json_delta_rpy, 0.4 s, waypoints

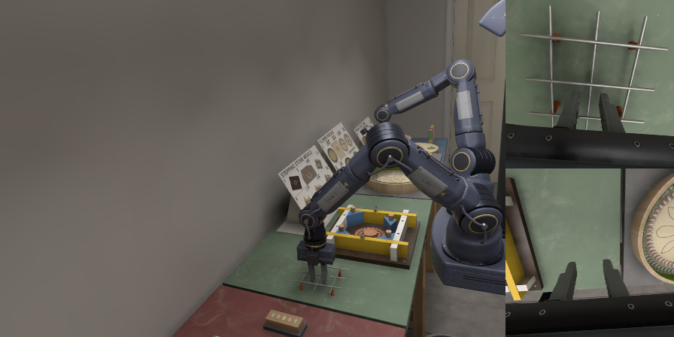R 392 -328 1018, 0 0 -100, 0 -100 0, 36. L 479 340 852, 0 0 -100, -100 -6 0, 26. Base. Camera 100 1275 1564, 49 -82 -30, -87 -48 -13

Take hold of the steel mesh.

{"right": {"position": {"x": -0.1, "y": -0.1, "z": 0.0}}, "left": {"position": {"x": 0.1, "y": -0.5, "z": 0.2}, "rotation": {"roll": 0.0, "pitch": -0.1, "yaw": 0.0}, "grip": 0.00}, "base": {"forward": 0.0, "left": 0.1, "turn_left": 0.0}}
